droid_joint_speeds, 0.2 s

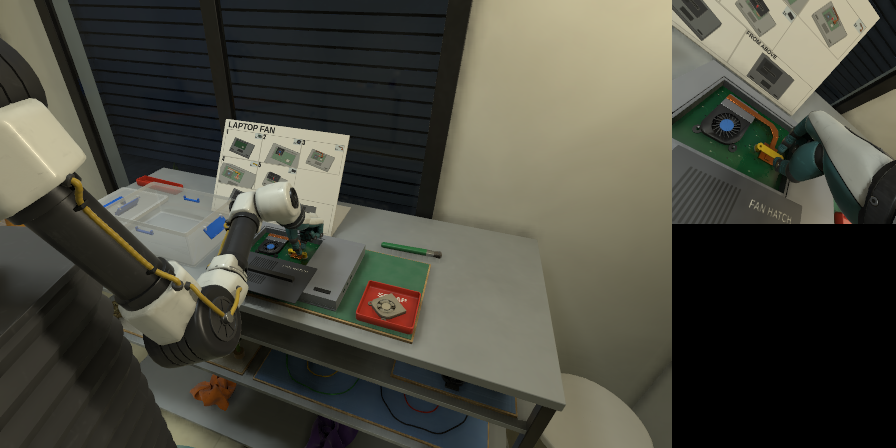R joints 1 23 96 7 -62 24, 458 -396 859, 1 -3 -100, 94 -33 2, 2, tips 15 34 124, 16 58 126, 6 43 74, -10 40 66, -21 39 60. Torso joints 441. Base. Camera -274 -514 1406, 84 3 -54, 5 -100 1

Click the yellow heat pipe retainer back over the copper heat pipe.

[0.06, -0.04, -0.02, 0.10, -0.06, -0.09, 1.00, 0.003, 0.012, 0.000, 0.006, -0.017, -0.002, 0.000, 0.000, 0.000, 0.000, 0.000, 0.000, 0.000, 0.000, 0.000, 0.000, 0.000, 0.000, 0.00]
